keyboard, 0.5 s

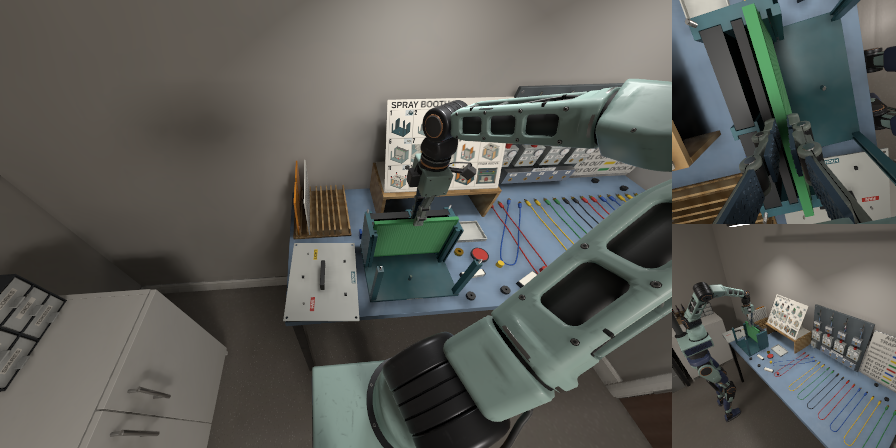R 233 507 472, 5 100 1, 7 0 -100, 11. Base. Head -5 49. Camera 728, 0 75 66, 100 0 0

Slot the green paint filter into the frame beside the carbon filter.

> f15 x11
